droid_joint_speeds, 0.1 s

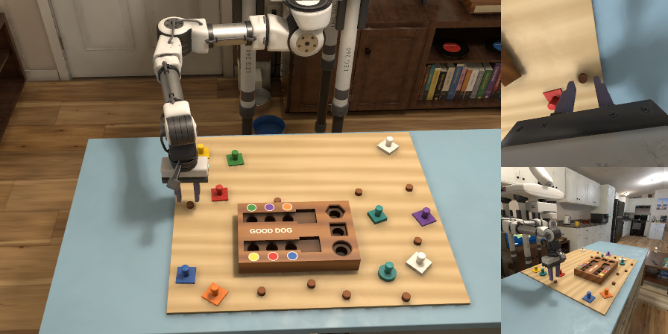R joints 89 93 -93 100 93 -87 11, 643 -324 49, 0 -1 -100, 0 -100 1, 34. Torso joints 612. Base. Camera 1590 -194 1093, -71 2 -71, 3 100 0

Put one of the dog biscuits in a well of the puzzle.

[0.00, -0.08, -0.08, 0.02, -0.09, 0.06, 0.02, 0.74, 0.000, 0.000, 0.000, 0.00]
